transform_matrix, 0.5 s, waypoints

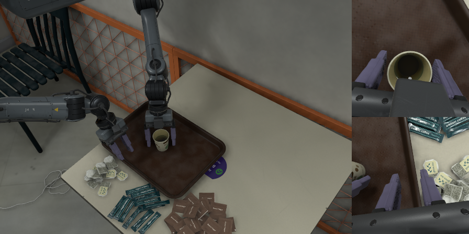R 311 9 832, 42 14 -90, 32 -95 0, 36. L 310 152 792, 35 -19 -92, -48 -88 0, 82. Base. Camera 1109 -148 1879, -60 28 -75, 49 87 -7
right matrix: 0.852 0.316 0.417 0.311 0.284 -0.949 0.138 0.009 0.439 0.001 -0.898 0.832; gripper: 0.036
left matrix: 0.806 -0.476 0.351 0.310 -0.437 -0.879 -0.189 0.152 0.399 -0.001 -0.917 0.792; gripper: 0.082
base: 0.000 0.000 0.000

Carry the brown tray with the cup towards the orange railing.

left matrix: 0.816 -0.457 0.355 0.285 -0.419 -0.890 -0.181 0.168 0.398 -0.001 -0.917 0.853
